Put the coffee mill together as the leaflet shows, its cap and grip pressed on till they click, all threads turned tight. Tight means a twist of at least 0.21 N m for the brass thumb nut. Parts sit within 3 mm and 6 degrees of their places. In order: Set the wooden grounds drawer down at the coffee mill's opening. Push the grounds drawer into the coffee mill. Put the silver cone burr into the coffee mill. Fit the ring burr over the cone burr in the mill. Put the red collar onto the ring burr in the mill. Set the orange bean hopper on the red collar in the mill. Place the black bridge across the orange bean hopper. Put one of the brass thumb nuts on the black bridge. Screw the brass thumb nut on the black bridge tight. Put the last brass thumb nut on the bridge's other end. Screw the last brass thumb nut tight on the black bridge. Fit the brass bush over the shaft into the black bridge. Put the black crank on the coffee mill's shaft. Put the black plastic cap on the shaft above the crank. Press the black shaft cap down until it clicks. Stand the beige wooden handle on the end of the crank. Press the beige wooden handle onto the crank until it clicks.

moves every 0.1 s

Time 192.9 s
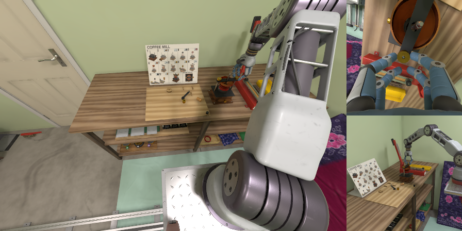C554 R614619422500600499454501589026t518478647i518520647m482512647r482488647e581519342 E494554

Rm500495500r500505500
Rm500494500r500505500
Rm500494500r500505500
Rt500507498i500489496m500490495r500510495
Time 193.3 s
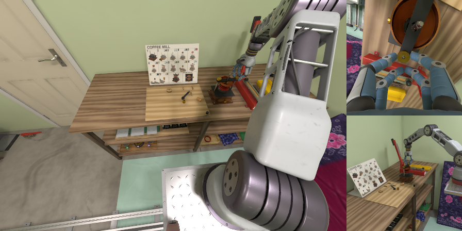C554 R614619422500600499454501589025t518478647i518520647m482506647r482493647e581519342 E494554

Rt500524489i500466482m500469479r500531479
Rt500537478i500450464m500455459r500545459
R500499500t500541473i500447456m500453451r500548452
Ri500447457m500453452r500547453
Rm500453453r500547454
Rt500539474m500453454
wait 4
R499497501
